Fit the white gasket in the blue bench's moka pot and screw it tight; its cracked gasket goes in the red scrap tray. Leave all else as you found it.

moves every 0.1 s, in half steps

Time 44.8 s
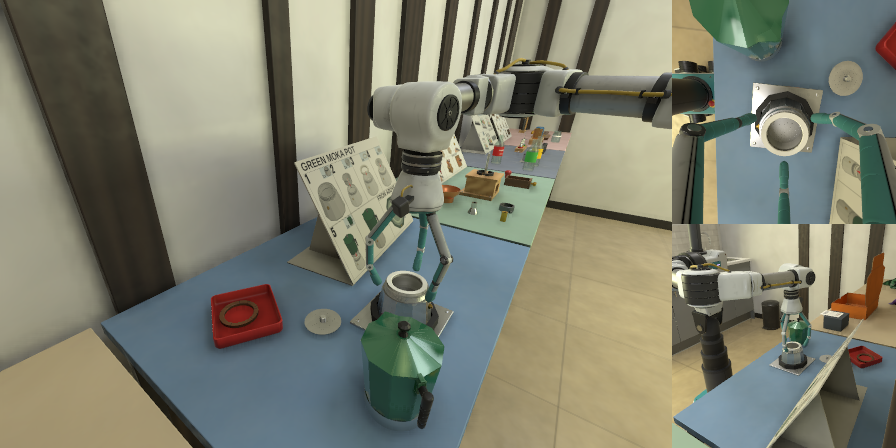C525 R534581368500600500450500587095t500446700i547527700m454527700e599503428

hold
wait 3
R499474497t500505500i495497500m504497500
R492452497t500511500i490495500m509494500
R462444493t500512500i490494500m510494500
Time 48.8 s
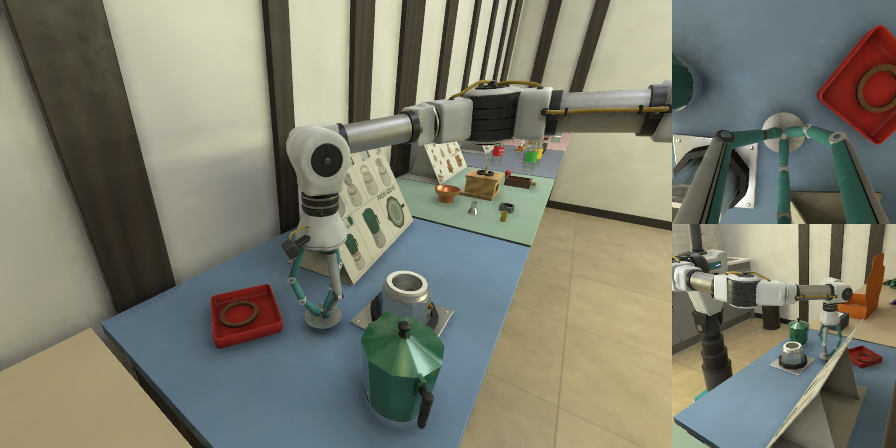C525 R496595365500600500450500587007t500491698i508505699m490505699e575511404

R552388503
R578390506
R604408507
R622426509
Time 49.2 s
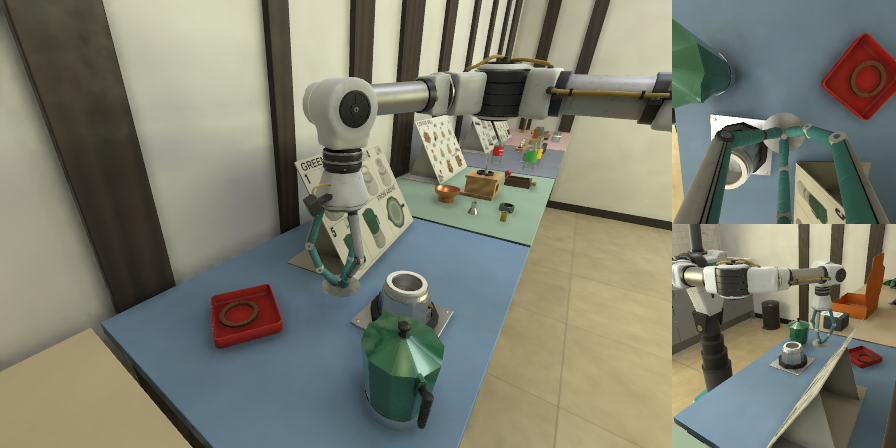C525 R506578366499600500450500587007t500491698i508505699m490505699e582502413

R633442508
R636456509
R618490507
R594526505
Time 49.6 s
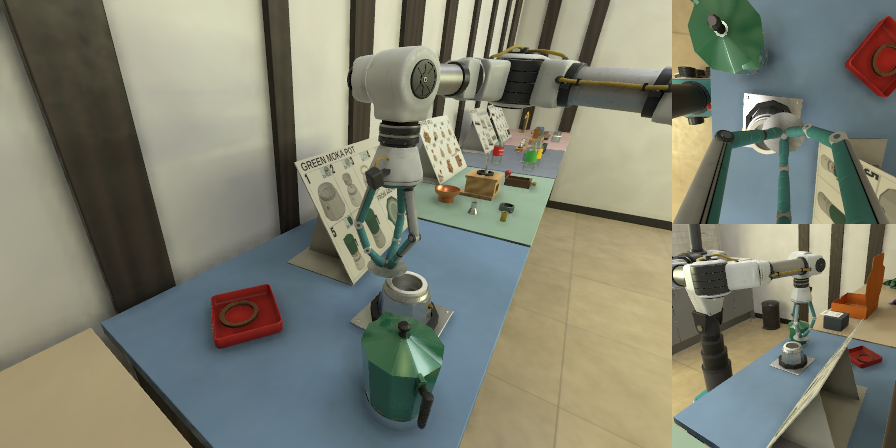C525 R527571367499600500450499587007t500491698i508505699m490505699e595498425

R559546501
R530544500
R511526498
hold
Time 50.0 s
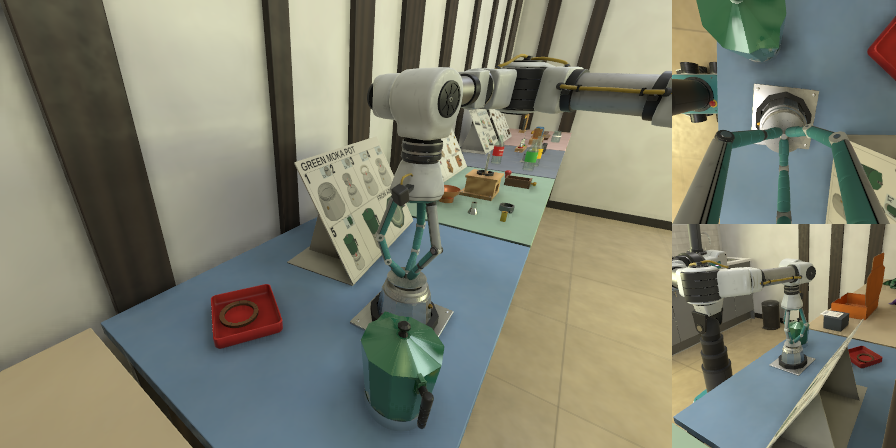C525 R534578368500600500450500587007t500491698i508505699m490505699e599501428

hold
hold
hold
R501500498
hold
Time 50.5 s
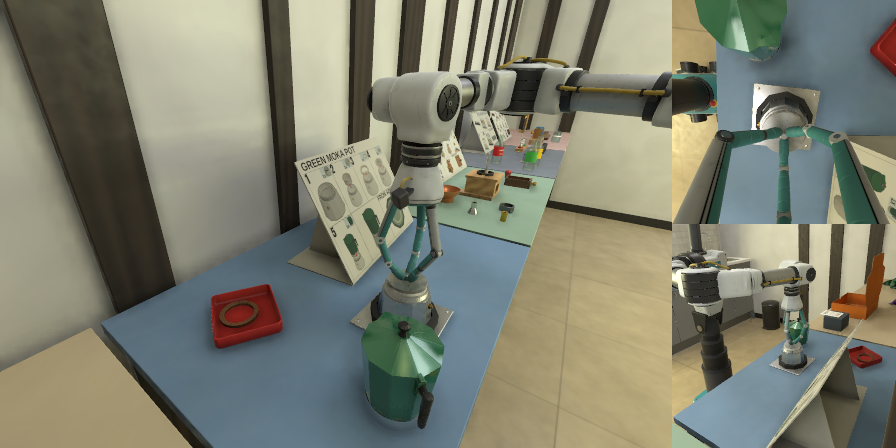C525 R534578368500600500450500587007t500491698i508505699m491505699e599501428

R501504498
R501506498t500508498m512492495
hold
hold
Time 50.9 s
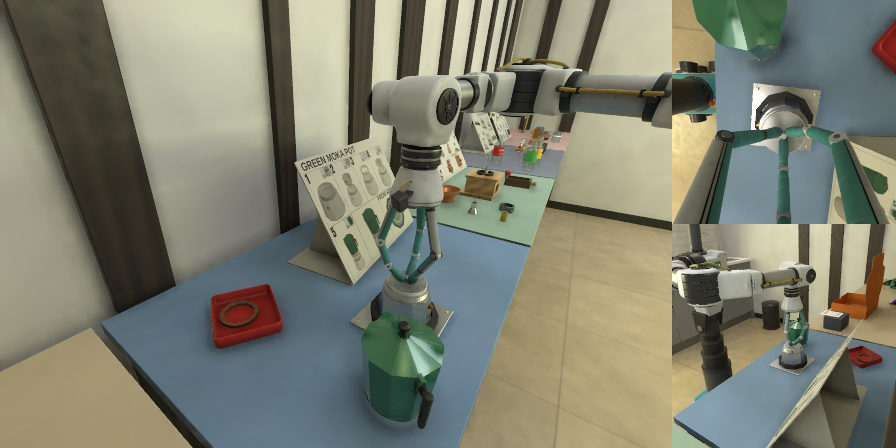C525 R534579368500600500450500587007t500490699i508504699m490505699e599502428

hold
Rt500507498i490495496m510494496
Rt500502499i497498499m503498499
Rt500499500i501500500m499500500
Rt500499500i501501500m499501500
Rt500498500i502501500m499501500
Rt500498500i502501500m498501500
Rt500495500i505503500m496502500
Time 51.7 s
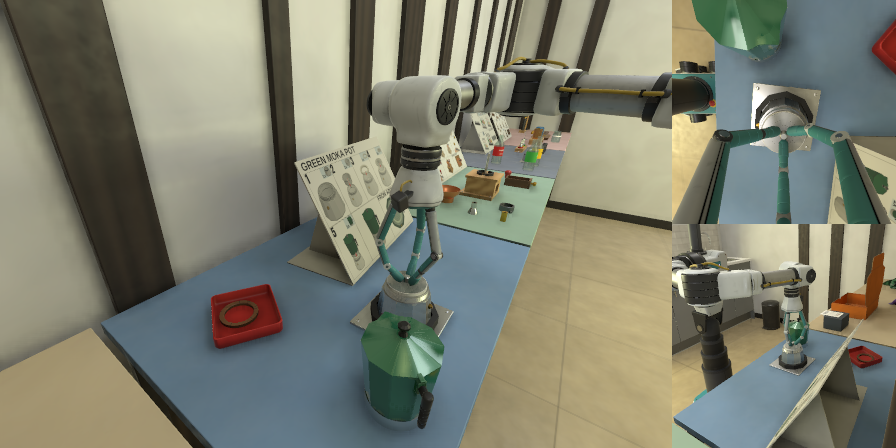C525 R534580368500600500450500587014t500487699i511506699m488506699e599502428

Rt500495500i505503500
Rm498502500
Ri502501500
Rm499501500
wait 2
R501472496t500493500i506503500m495503500
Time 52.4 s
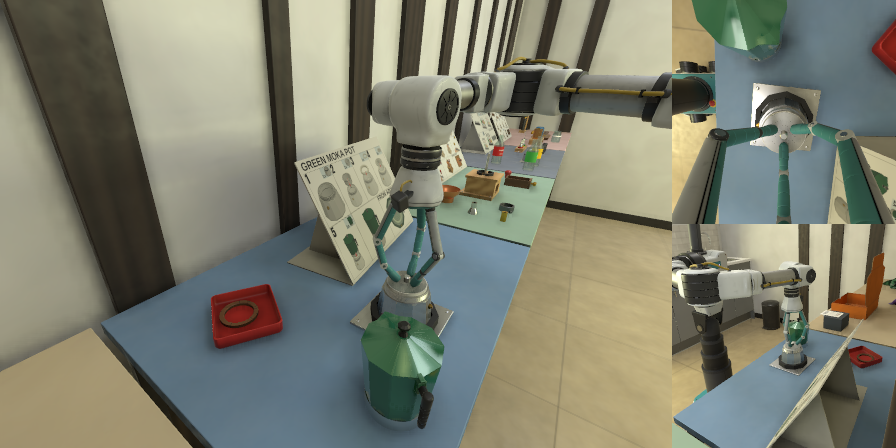C525 R534580368500600500450500587023t500482699i516509699m484509699e599502428

R500446489t500488500i510506500m490506500
R492422463500494500500t500484500i514508500m486508500e481458483
R486418431500490500500t500483500i515509500m485509500
R477430397500484500500t500483500i515509500m485509500
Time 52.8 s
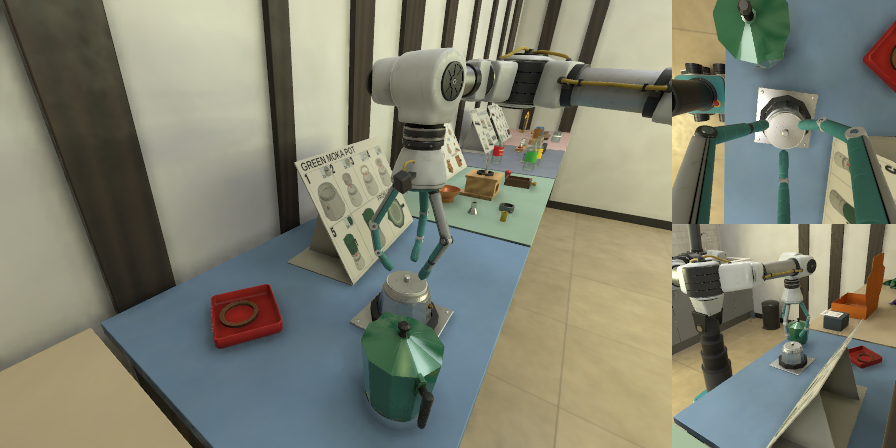C525 R533572365500600500449500586052t500467699i528516699m472516699e596497426

R471450376500480500500t500483500i515509500m485509500
R468466362502478501500t500483500i515509500m485509500
R467474357500476500500t500483500i515509500m485509500
R468480360500476500500t500484500i515508500m485508500
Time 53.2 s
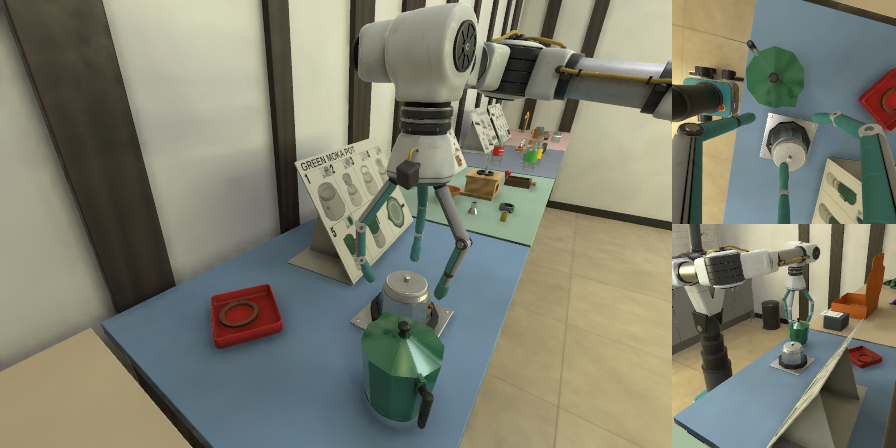C525 R528563344500600500439500579103t500442699i549529700m450529699e583493413

R471486369500478500500
R479508402500484500500i505503500m495503500
R488526438499490502500
R495528471
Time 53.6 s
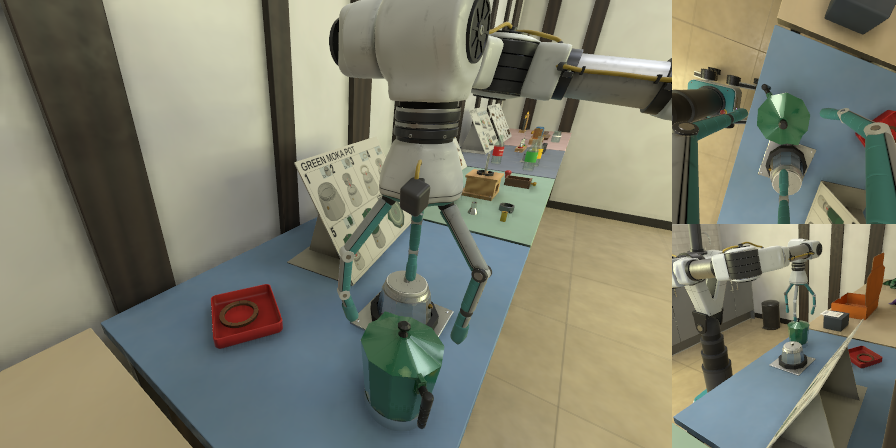C525 R524563327501600501431500572124t500432699i559534700m441534700e573493400

hold
hold
hold
hold
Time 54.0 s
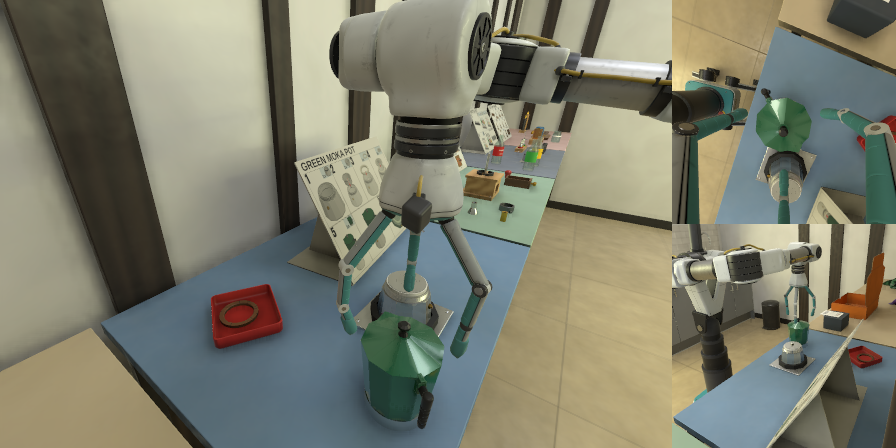C525 R523566325500600500430500572124t500432699i559534700m441534700e572494400

R501520498500502500500
R501542496500504500500
R501570496
R501584496e497538501
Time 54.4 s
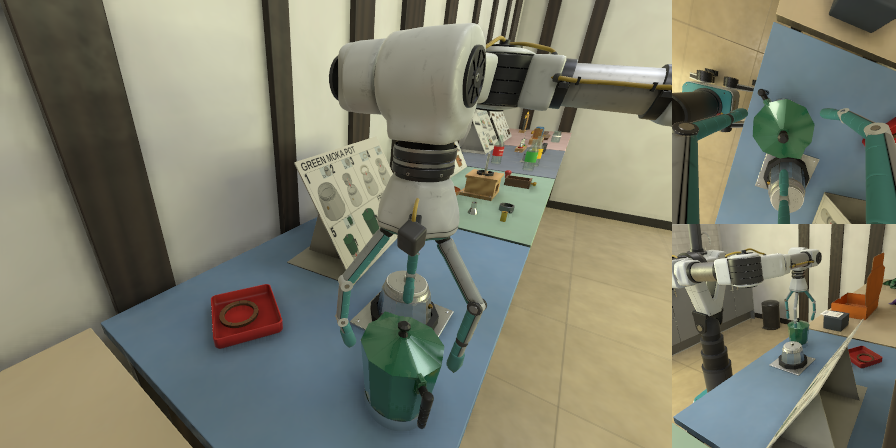C525 R523571325500600500432500573124t500432699i559534700m441534700e572497400

R501580496e496538499
R501564498
R501540496
R501520498
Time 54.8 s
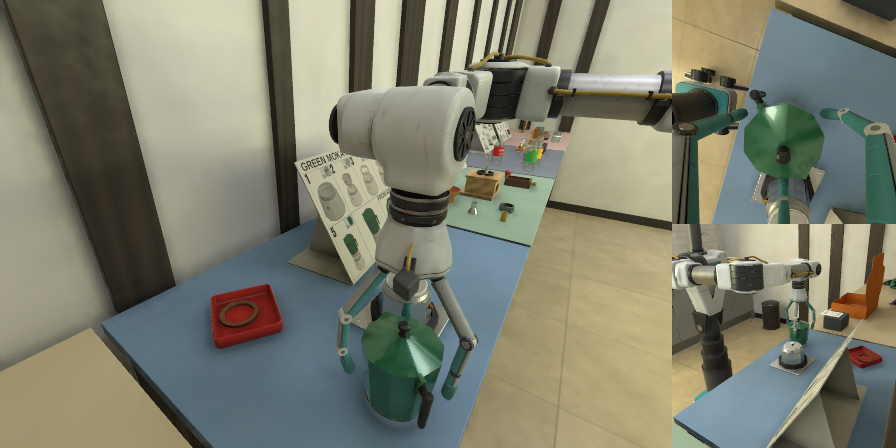C525 R523583325500600500432500573124t500432699i559534700m441534700e572502400

hold
hold
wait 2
Rt500507500i495497500m505497500
Rt500512500i491494500m510495500
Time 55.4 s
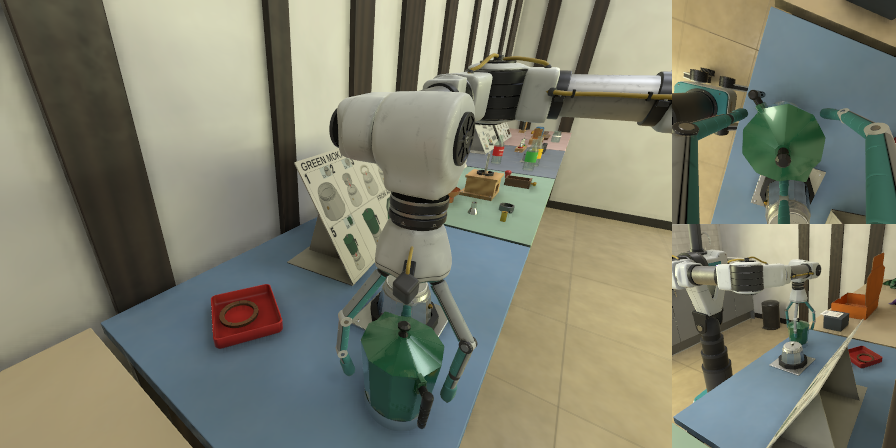C525 R523584325500600500432500573122t500433699i558534700m442534700e572503400

Rt500513500i490494500m510494500
Rt500512500i490494500m510494500
Rt500506500i496498500m504497500
Rt500499500i496498500m500499500
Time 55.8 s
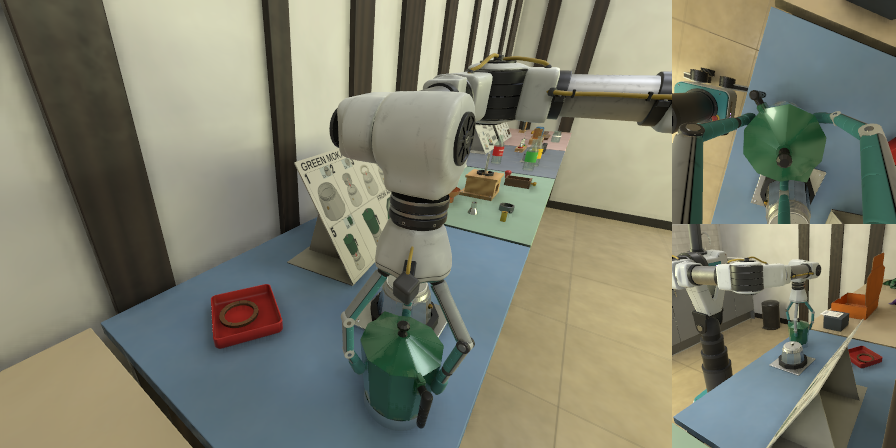C525 R523584325500600500432500573097t500445699i546527700m452528700e572503400

Rt500507500i492496500m508495500
Rt500520498i477487497m524486497
Rt500532495i463479492m538478492
Rt500534495i460477491m541475491
Rt500531496i463478492m538475492
Rt500527497i467480494m534477494
Rt500524497i470482495m530479495
Rt500523497i472483495m528480495
Rt500522498i474484496m527481496
Rt500521498
R501494498i475484496m526482496
R501474498
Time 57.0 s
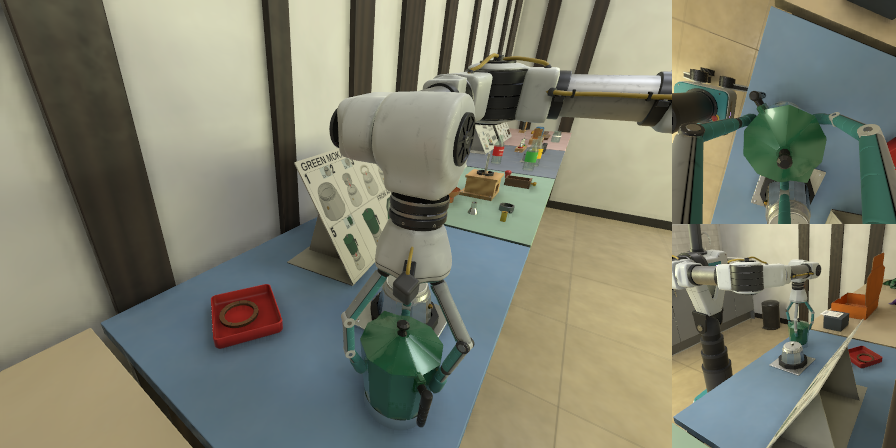C525 R523584325500600500432500573093t500448699i545526699m453528699e572503400

R502448501500498500500
R505412510500488500500
R510386527500474500500
R516384552500454500500
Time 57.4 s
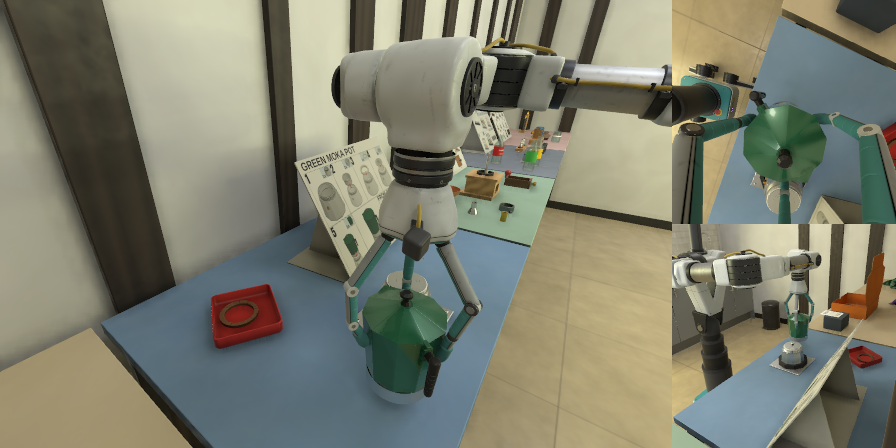C525 R524571328500600500426500567093t500448699i545526699m453528699e573498401

R520398575500438500500
R523424591500424500500m526481496
R526444596503418499500
R527460598503416499500
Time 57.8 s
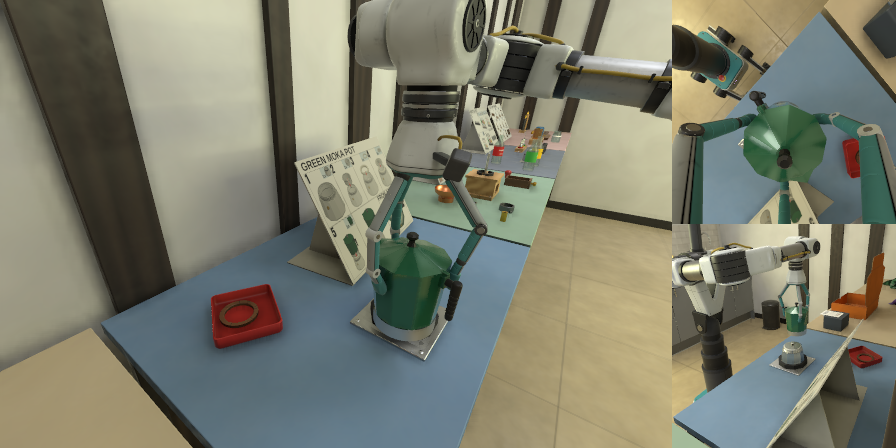C525 R528559342500600500405500533093t500448699i545526699m453528699e581492411

R527466598503416499500
R527470598501416498500
R525476598500416500500
R525494593500420500500e564512554
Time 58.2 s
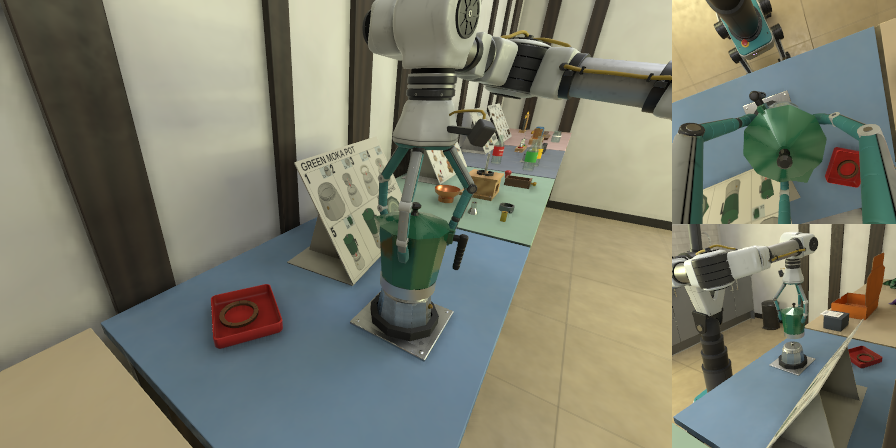C525 R532555356500600500400500493093t500448699i545526699m453528699e592493421

R522516582502428501500e559518548
R516536557503450499500m525480496e541522533
R509548529
R504546508
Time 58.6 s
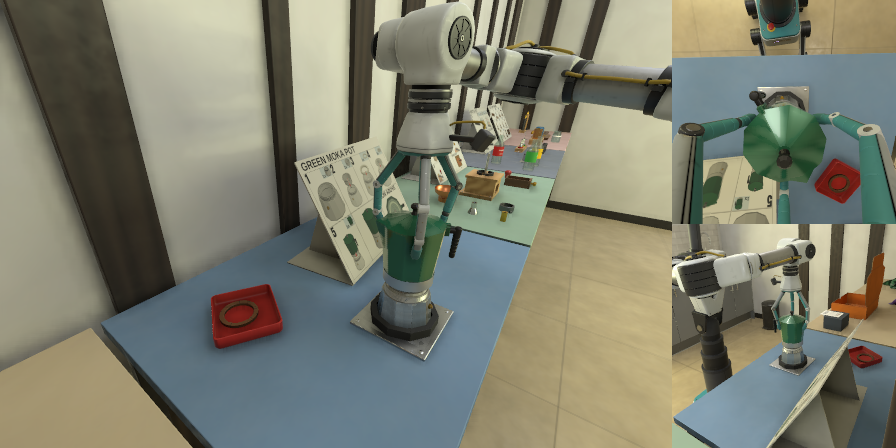C525 R534561368500600500408500461093t500448699i545526699m453528699e599496427

R501536498
R501522496
hold
hold
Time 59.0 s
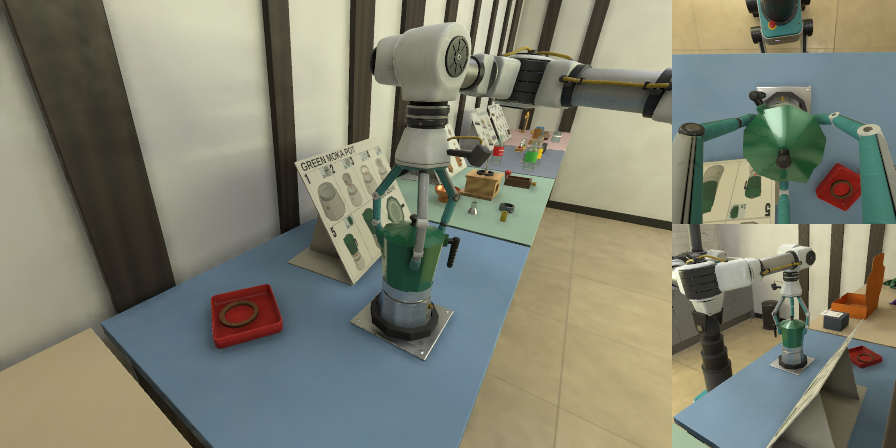C525 R535565368500600500408500461093t500447699i545526699m453528699e599498428

Ri475484496m527480496
R501498498500500500500
hold
R501498498500506500500
R501498498500518500500
R499498497500536500500
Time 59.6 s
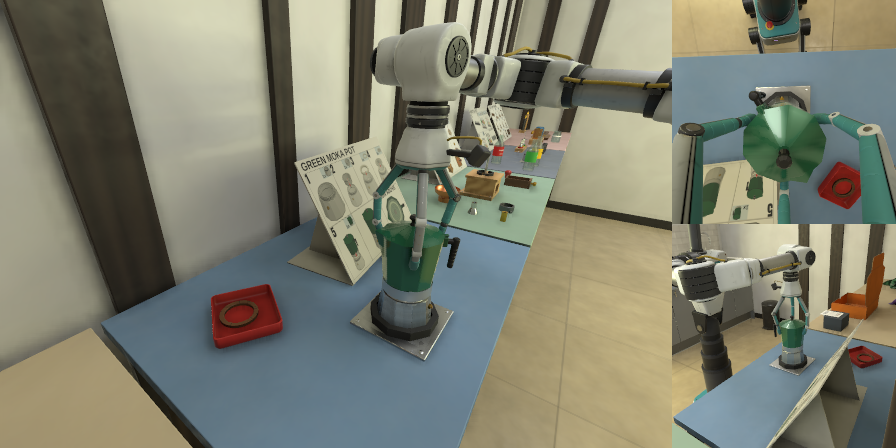C525 R534565368500600500406500465093t500447699i545526699m453528699e599498428

R499498497500558500500
R499498497500584500500
R499498497500614500500
R499498497502634501500e502492501
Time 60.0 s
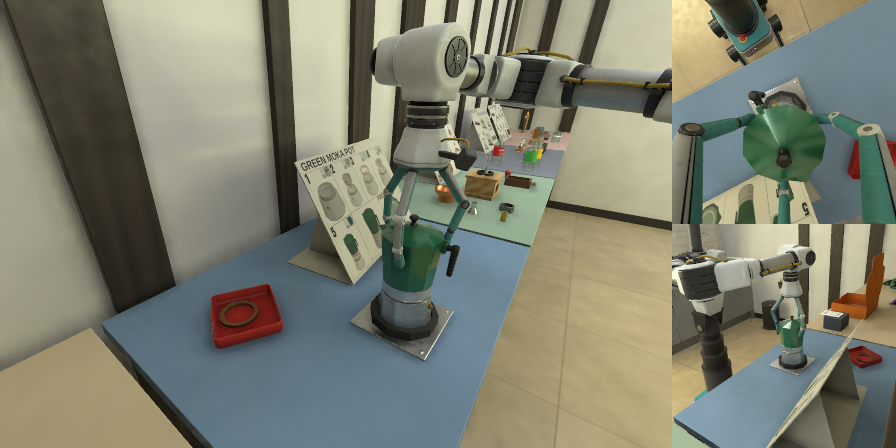C525 R534565368500600500401500512093t500447699i545526699m453528699e599498428

R499498497500646500500
R499498497500652500500t500523498i473485496m526479496
R498498499500654500500e504488501
R498498499500654500500
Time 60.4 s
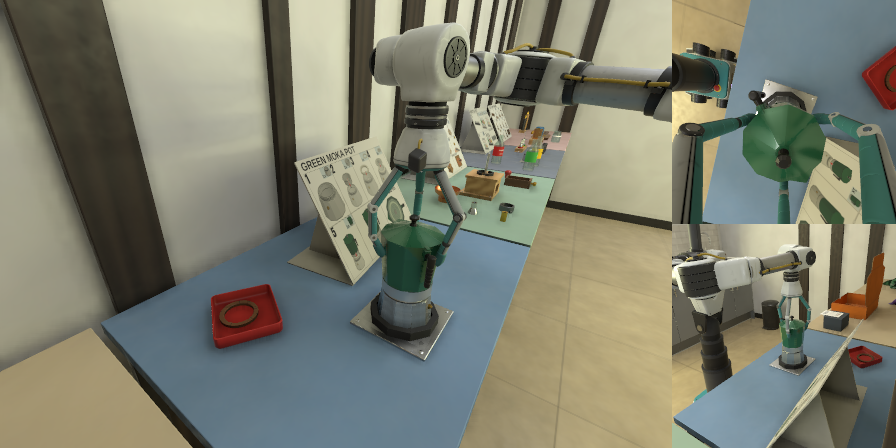C525 R534565368500600500441500581093t500447699i544526699m453527699e599497428

R498498499500654500500
R500498500500654500500
R500498500500654500500
R500498500500654500500
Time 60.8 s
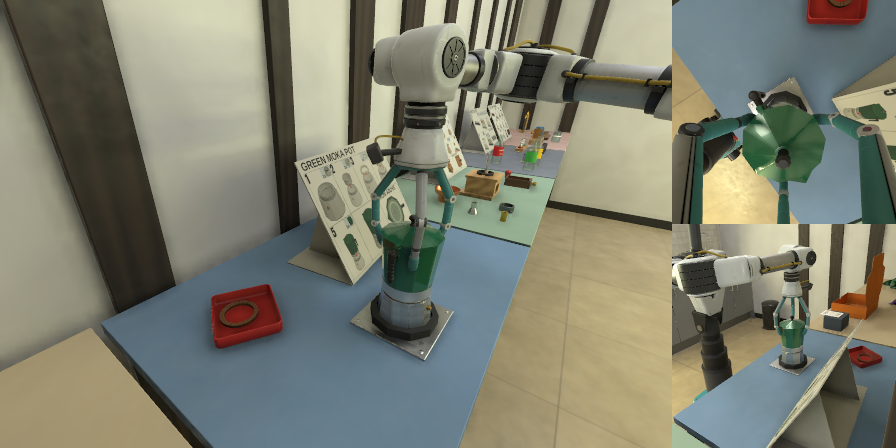C525 R534565368500600500521500598093t500447699i544526699m452527699e600495427

R502498501500654500500e506488502
R502498501500652500500t499523498i475484496
R502498501500652500500
R503498499500654500500
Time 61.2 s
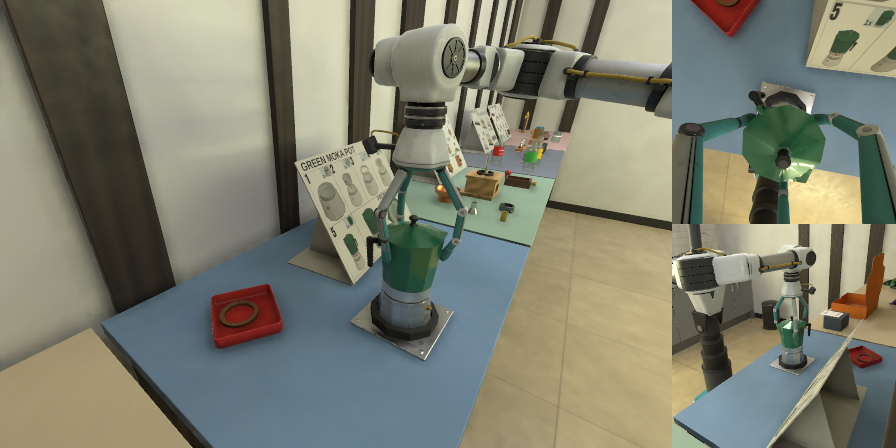C525 R534565369500600500587500550093t500447699i544526699m452527699e600493428

R503498499500654500500
R503498499502654501500e506488502
R503498499502654501500
R503498499502654501500
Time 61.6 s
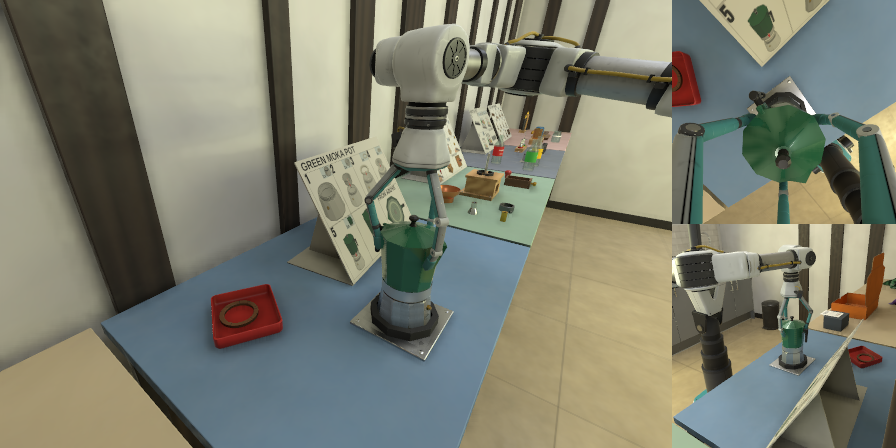C525 R534565369500600500595500468093t500447699i544526700m452527699e600492427

R503498497500654500500
R503498497500654500500t499523498i476483496e508486503
R503498497500654500500
R503498497502654501500
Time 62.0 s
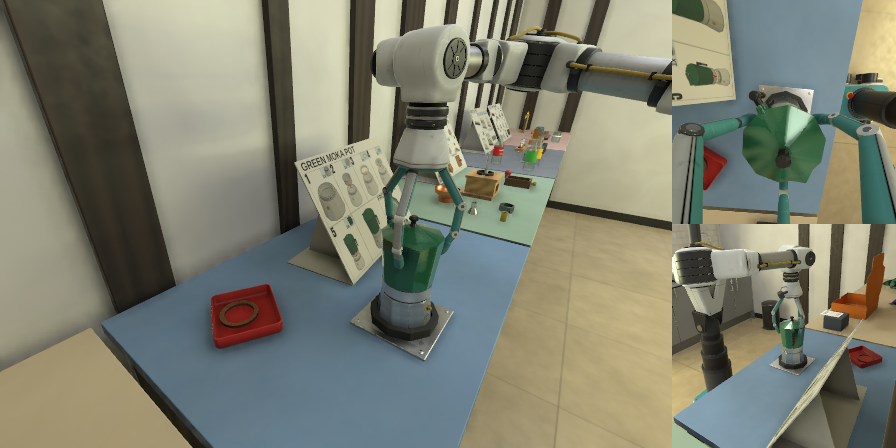C525 R535565368500600500539500408093t500447699i544526699m452527699e601489427

R501500496502654501500t499523498m528481496
R501498496502644501500e503486499
R501498496500630500500
R501498496500606500500t499524498m528479495
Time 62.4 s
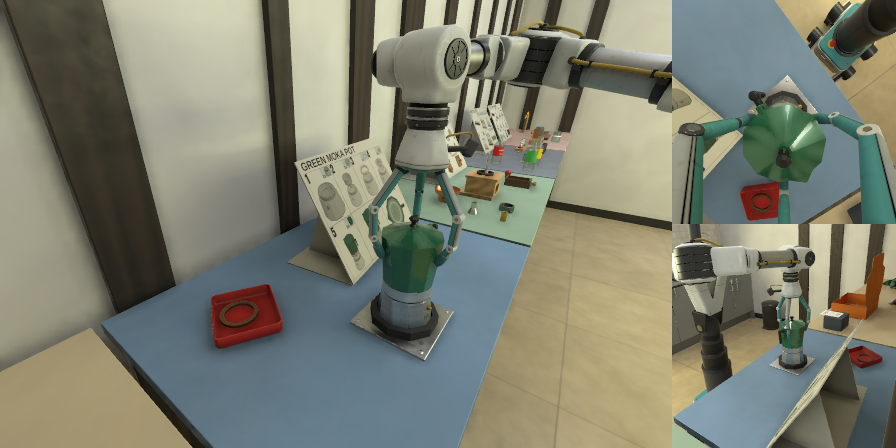C525 R535565368500600500464500407093t500447699i545525699m453528699e601487427

R501498496500580500500
R501498496500554500500
Rt499523498
R501498498500514500500
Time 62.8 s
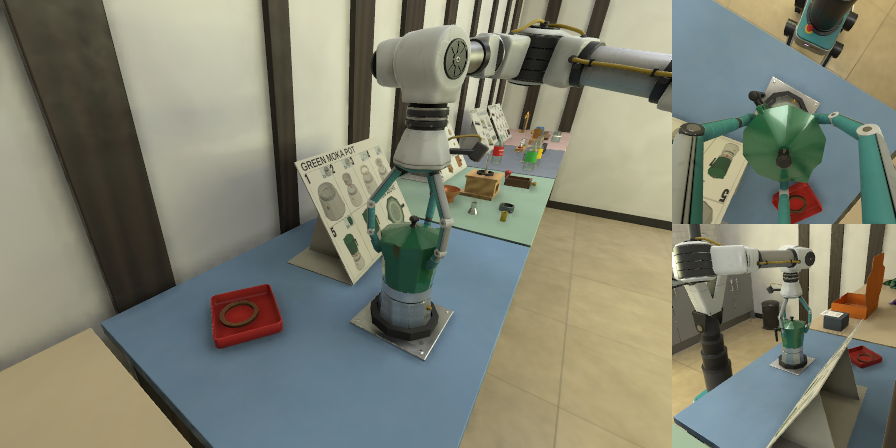C525 R535565368500600500438500421093t500447699i545525699m453527699e601486427

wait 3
R501500498t499517498i482488497m521484497
Rt500506500i494496500m507495500
Rt500499500i501500500m499500500
Rt500499500i501500500m499500500
Rt500498500i501501500m498500500
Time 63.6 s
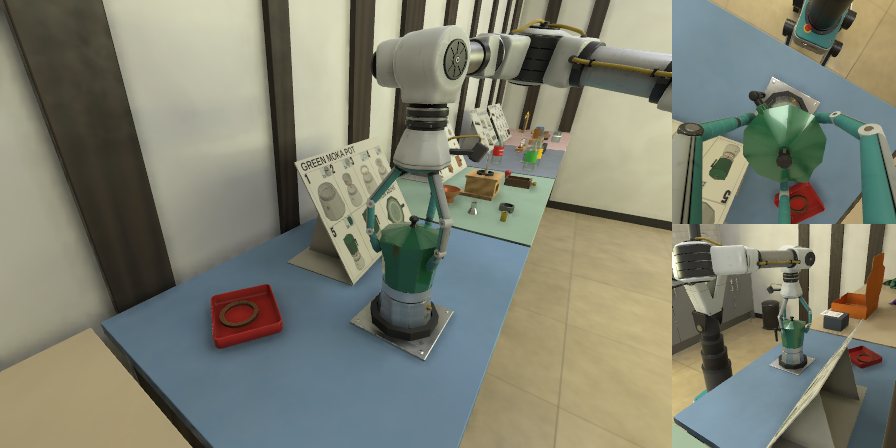C525 R534565368500600500437500422098t500445699i547527699m451529699e601486427

Rt500498500i501501500m498501500
R501498496t500494500i505503500m495502500
Rt500490500i510506500m491505500
Rt500489500i511506500m491505500
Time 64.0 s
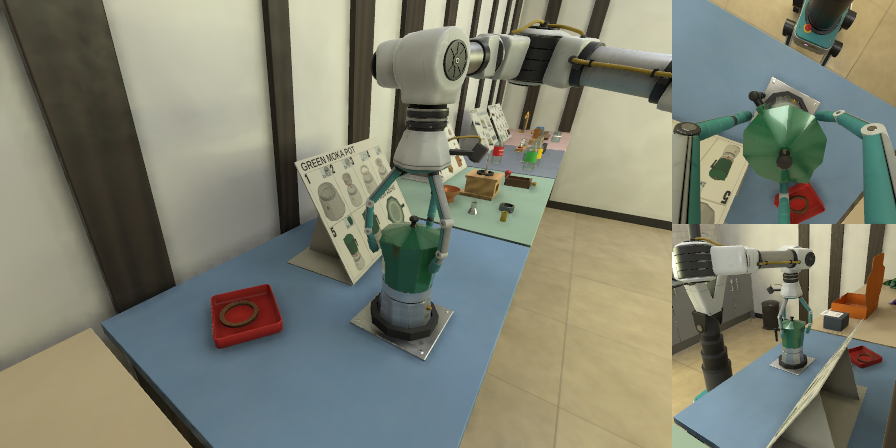C525 R535566368500600500437500422115t500437699i554531700m444532700e601486427

Rm495503500
hold
hold
R501494498
R501482498500494500500
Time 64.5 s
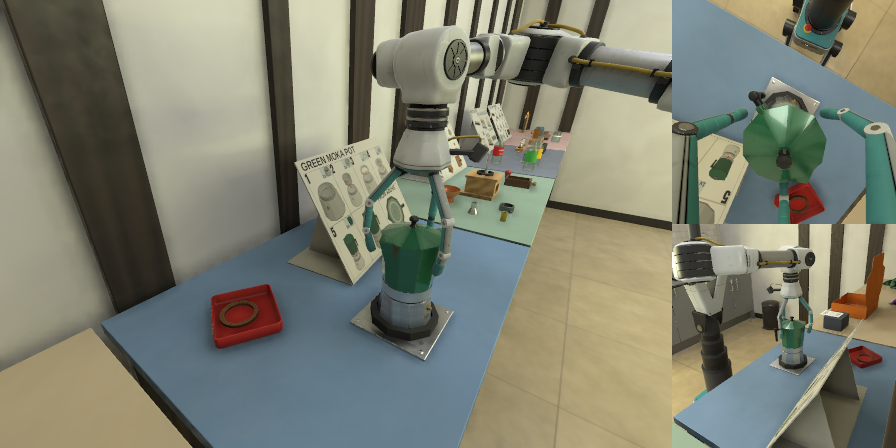C525 R535566368500600500437500422124t500432699i559534700m441534700e601486427

R501464498500486500500
R499448497502466501500
R499440497502444501500
R499446497500410500500e501482496
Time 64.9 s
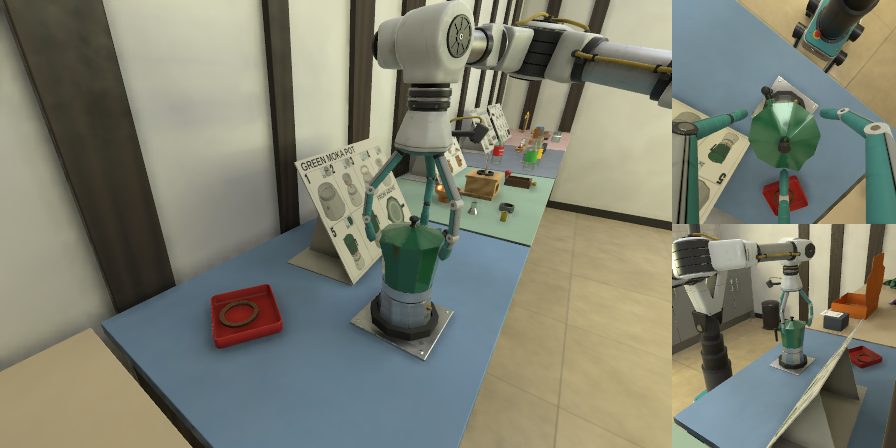C525 R534558368500600500454500411124t500432699i559534700m441534700e601484426

R499456497500380500500e504496501
R501472498500360500500e501506503
R501486498500350500500e499516504
R501494498502348501500
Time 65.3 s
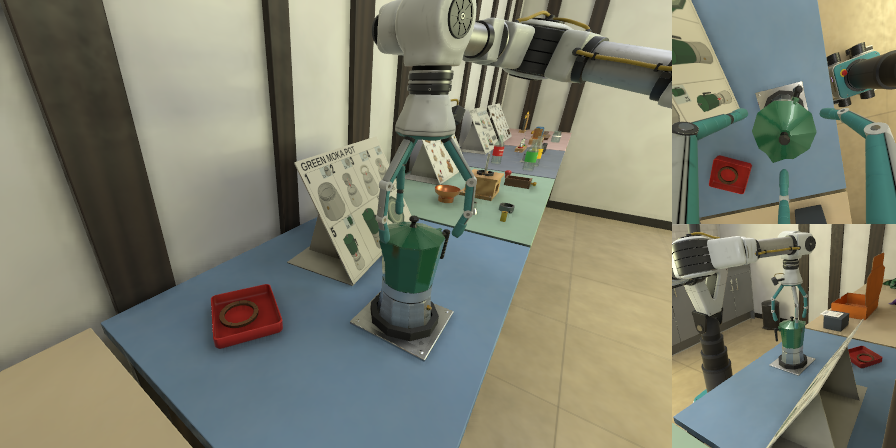C525 R534554368500600500527500404124t500432699i559534700m441534700e601484426

R501496498502346501500
R501498496502346501500
R501498496501346498500
R499498496500346500500
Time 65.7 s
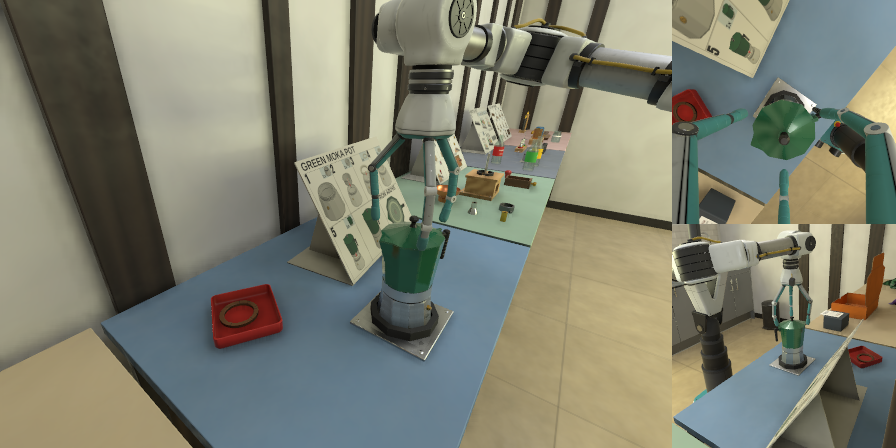C525 R534554368500600500585500447124t500432699i559534700m441534700e601487427

R501498496500346500500e501518504
R501498496500346500500
R501498498500346500500
R501500498500346500500
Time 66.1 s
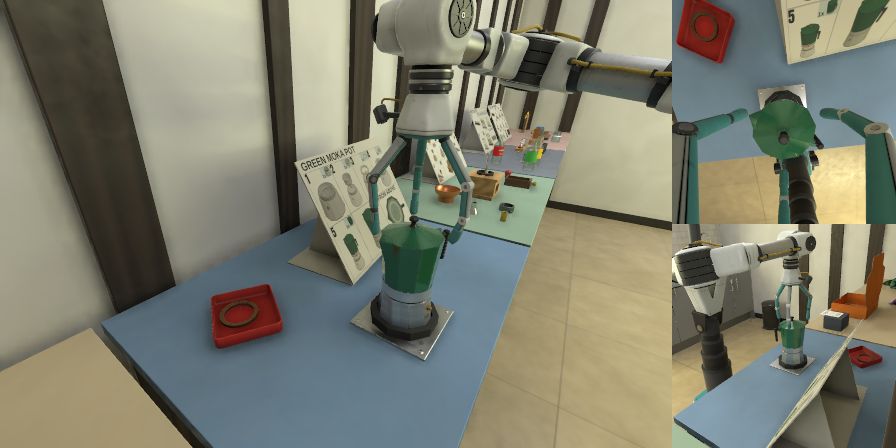C525 R534554368500600500592500539124t500432699i559534700m441534700e600489427

R501498498500346500500
R501498498500346500500e499512502
R501498496500346500500
R501498496500346500500
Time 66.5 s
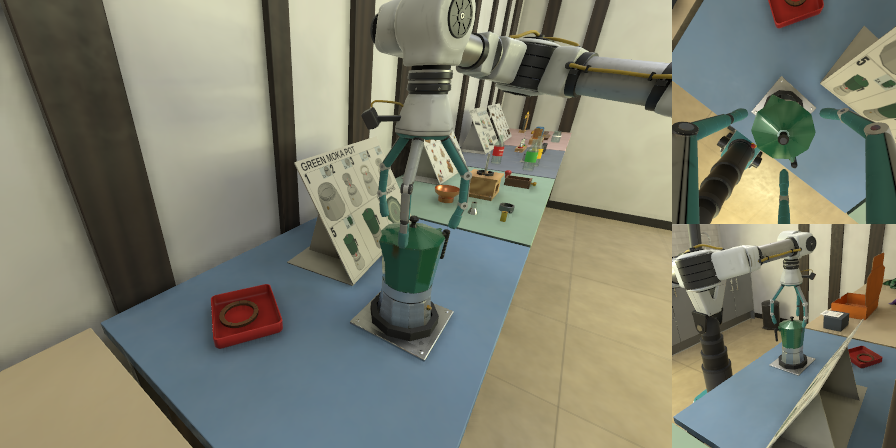C525 R534554368500600500532500595124t500432699i559534700m441534700e600492427

R501498496500346500500
R501498498500346500500
R501498498500346500500e501512503
R501504498500346500500
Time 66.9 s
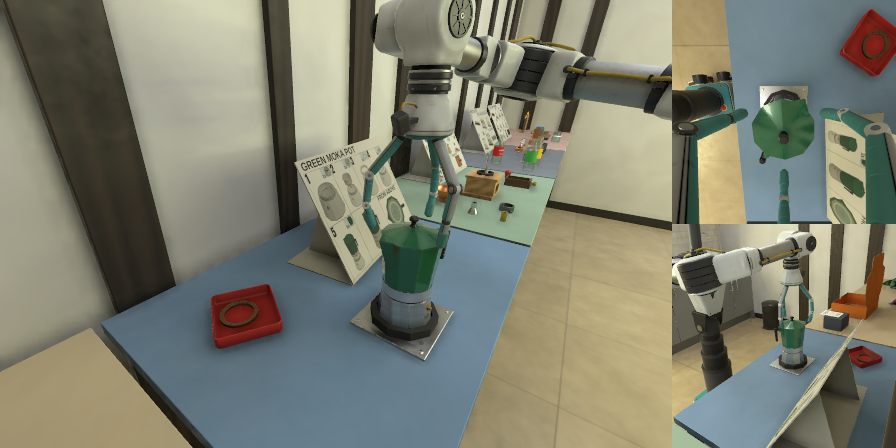C525 R534554368500600500450500587124t500432699i559534700m441534700e599494427

R501512496500348500500
R501528496500366500500
R501540498500388500500
R501548498500420500500
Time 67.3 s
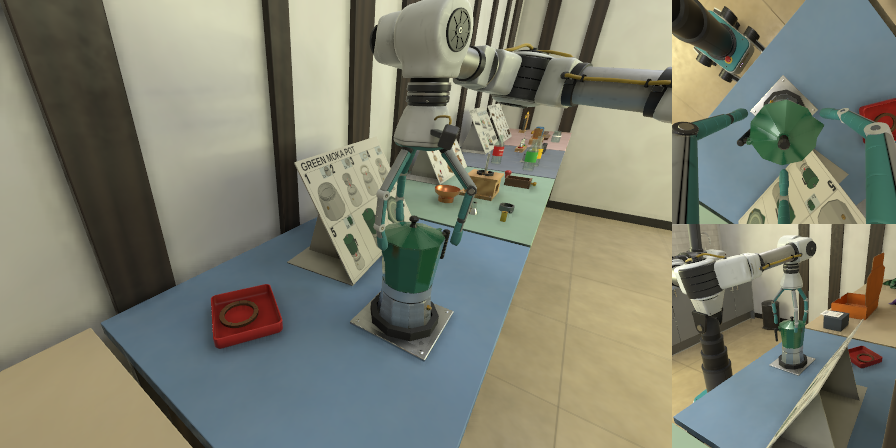C525 R534558368500600500406500533124t500432699i559534700m441534700e599497427

R501548496500446500500
R501538496
R501526496
hold
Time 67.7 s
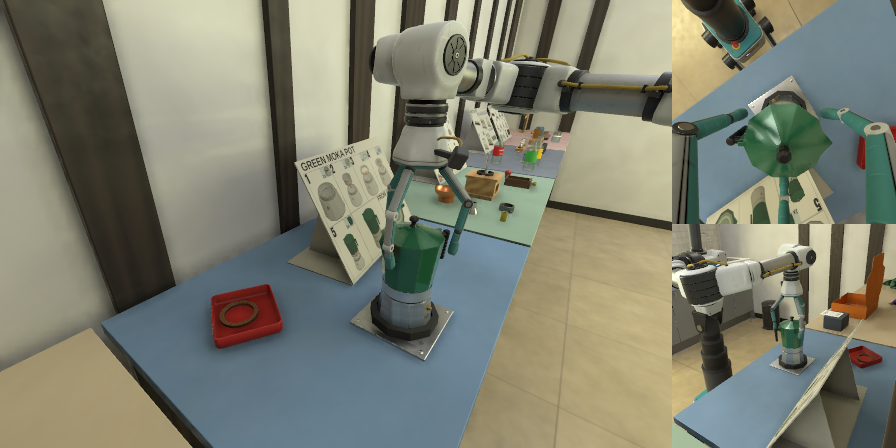C525 R534564368500600500401500516124t500432699i559534700m441534700e599501428

R501506498
hold
hold
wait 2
Rt500507501i495498500m505497500
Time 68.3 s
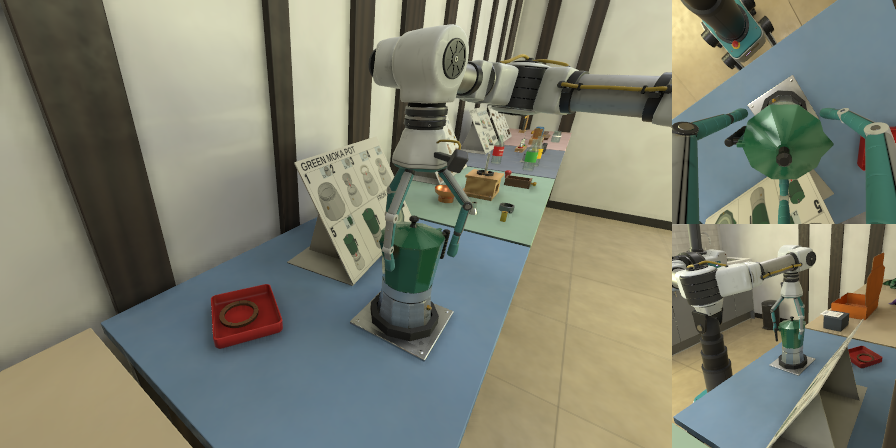C525 R534565368500600500401500516124t500432699i559534700m441534700e599502428

Rt500513501i490495500m509494500
Rt500513500i490494500m510494500
Rt500511500i490494500m510494500
Rt500501500i499499500m502499500
